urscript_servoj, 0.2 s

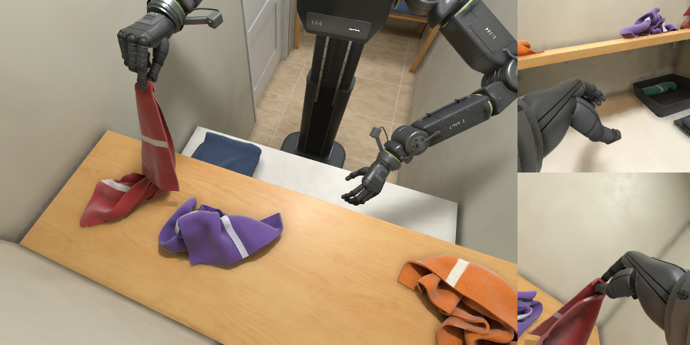R joints 97 51 -71 98 36 -58 55, 674 -237 693, 69 0 -72, 72 0 69, 0, tips 13 37 104, 13 49 107, 5 38 53, -8 36 47, -18 35 42. L joints 50 62 -74 109 27 -24 88, 552 173 312, 21 -58 -79, -98 -6 -21, 57, tips 13 -4 104, 17 -74 105, 3 -74 106, -11 -75 102, -23 -76 91. Torso joints 941. Base. Camera 912 85 1009, -40 -22 -89, -37 93 -6
servoj([1.6924, 0.8916, -1.2455, 1.7046, 0.6305, -1.0045, 0.9620]) # right
rq_move(255) # right
set_thumb([0.013, 0.037, 0.104]) # right
set_index([0.013, 0.049, 0.107]) # right
set_middle([0.005, 0.038, 0.053]) # right
set_ring([-0.008, 0.036, 0.047]) # right
set_little([-0.018, 0.035, 0.042]) # right
servoj([0.8804, 1.0751, -1.2926, 1.8956, 0.4630, -0.4217, 1.5340]) # left
rq_move(75) # left
set_thumb([0.013, -0.004, 0.104]) # left
set_index([0.017, -0.074, 0.105]) # left
set_middle([0.003, -0.074, 0.106]) # left
set_ring([-0.011, -0.075, 0.102]) # left
set_little([-0.023, -0.076, 0.091]) # left
set_torso([0.941])
set_base([0.000, 0.000, 0.0000])

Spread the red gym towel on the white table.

set_thumb([0.020, 0.076, 0.076]) # right
set_index([0.024, 0.005, 0.075]) # right
set_middle([0.005, 0.037, 0.053]) # right
set_little([-0.018, 0.034, 0.043]) # right
servoj([0.8785, 1.0751, -1.2911, 1.8964, 0.4602, -0.4220, 1.5355]) # left
rq_move(76) # left
set_little([-0.023, -0.076, 0.092]) # left
